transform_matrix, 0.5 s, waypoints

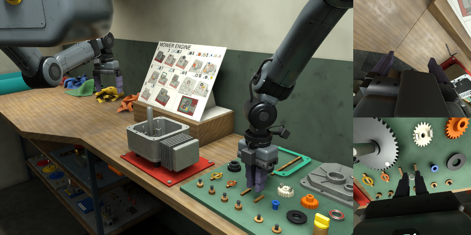R 230 -435 59, 0 0 -100, -54 -84 0, 19. L 590 229 192, 0 0 -100, 0 -100 0, 94. Base. Camera -512 -499 521, 88 34 -34, 34 -94 -4
right matrix: 0.844 -0.536 -0.004 0.230 -0.536 -0.844 -0.003 -0.435 -0.001 0.005 -1.000 0.059; gripper: 0.019
left matrix: 1.000 -0.001 -0.001 0.590 -0.001 -1.000 -0.001 0.229 -0.001 0.001 -1.000 0.192; gripper: 0.094
base: 0.000 0.000 0.000

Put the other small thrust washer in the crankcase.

right matrix: 0.531 -0.847 -0.007 0.293 -0.848 -0.531 0.002 -0.283 -0.005 0.005 -1.000 0.133; gripper: 0.013
left matrix: 1.000 -0.001 0.000 0.590 -0.001 -1.000 0.000 0.229 0.000 0.000 -1.000 0.193
